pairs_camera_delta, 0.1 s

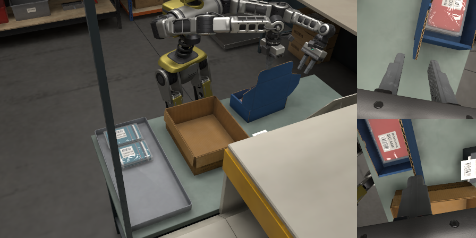R 411 -240 1608, 1 76 66, 47 58 -67, 0. L 622 -248 1750, -37 82 44, -48 -58 66, 35. Base. Camera 1200, 0 -75 -66

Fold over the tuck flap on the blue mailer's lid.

R: position x=-6 y=-1 z=+12 rotation rx=+0.2 ry=-0.2 rz=+0.1 | L: position x=+0 y=+1 z=+0 | base forward=+0 left=+0 turn_left=+0.0
